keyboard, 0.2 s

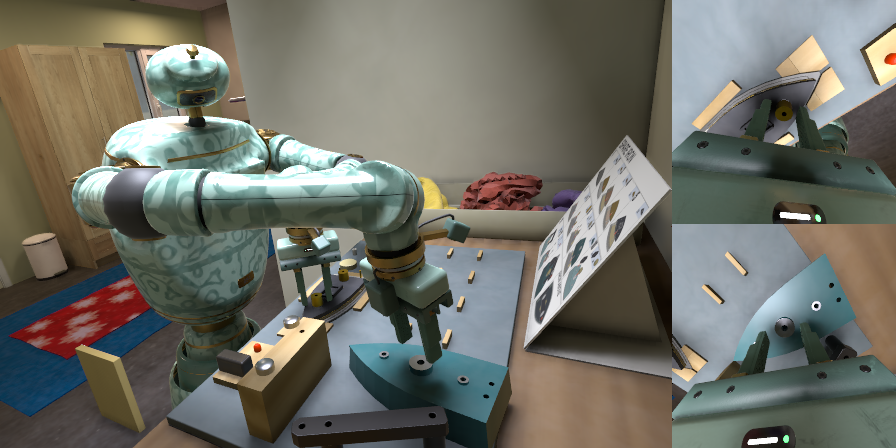R 67 321 437, 14 99 9, 53 0 -85, 44. L -86 362 670, 0 100 0, -99 0 -15, 36. Base. Camera 1226, -4 31 95, 99 13 0

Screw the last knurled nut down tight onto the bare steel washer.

L> d1 f1 q24
